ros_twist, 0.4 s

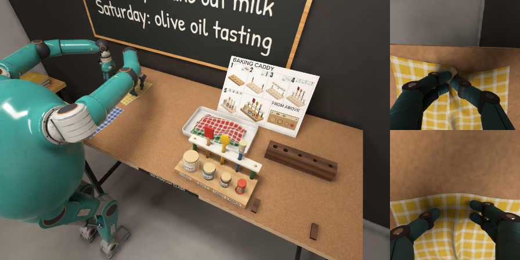R 614 30 18, 0 0 -100, -100 -4 0, 48, tips 0 -33 145, 12 32 147, -12 32 147. L 610 227 16, 1 0 -100, 100 3 1, 0, tips 0 1 144, 12 -13 145, -12 -15 146. Base. Camera -196 -829 828, 61 35 -71, 50 -87 0

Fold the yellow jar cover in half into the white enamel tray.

right_twist: {linear: {x: -0.006, y: 0.000, z: 0.008}, angular: {x: 0.00, y: 0.00, z: 0.00}}
right_gripper: {position: 0.048}
right_thumb: {thumb_x: 0.000, thumb_y: 0.000, thumb_z: 0.000}
right_index: {index_x: 0.000, index_y: 0.000, index_z: 0.000}
right_middle: {middle_x: 0.000, middle_y: -0.003, middle_z: -0.001}
left_twist: {linear: {x: 0.000, y: 0.000, z: 0.000}, angular: {x: 0.00, y: 0.00, z: 0.00}}
left_gripper: {position: 0.000}
left_thumb: {thumb_x: 0.000, thumb_y: 0.000, thumb_z: 0.000}
left_index: {index_x: 0.000, index_y: 0.000, index_z: 0.000}
left_middle: {middle_x: 0.000, middle_y: 0.000, middle_z: 0.000}
cmd_vel: {linear: {x: 0.000, y: 0.000}, angular: {z: 0.000}}
